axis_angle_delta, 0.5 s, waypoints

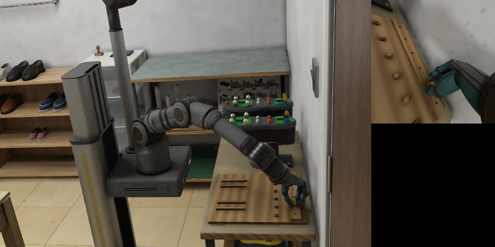R 572 -281 30, 0 0 -100, 91 42 0, 11, tips 13 26 104, 20 49 106, 5 51 105. Base. Camera 515 -1448 790, -20 90 -38, 98 17 -11

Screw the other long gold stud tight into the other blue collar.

position: -0.3 12.5 12.1; rotation: 0.01 0.01 1.00 23.2; gripper: 0.0; thumb: 0.1 0.9 -0.2; index: -0.1 -0.5 -0.1; middle: 0.1 -0.4 -0.1
base: 0.0 0.0 0.0
